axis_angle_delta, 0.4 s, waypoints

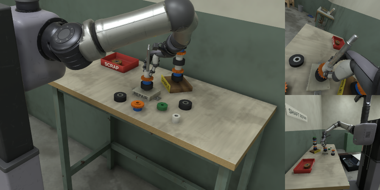R 458 -133 902, -29 17 -94, 49 87 0, 27, tips 13 19 105, 21 58 106, 5 58 106, -8 36 47. Base. Camera -429 -761 1396, 70 52 -48, 61 -79 4

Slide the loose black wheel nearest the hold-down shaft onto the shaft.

position: -0.3 0.1 11.4; rotation: -0.14 0.15 0.98 1.8; gripper: 6.2; thumb: 0.0 -1.7 0.0; index: -0.1 1.8 0.0; middle: 0.0 1.9 0.0; ring: 0.0 -0.2 0.7
base: 0.0 0.0 0.0
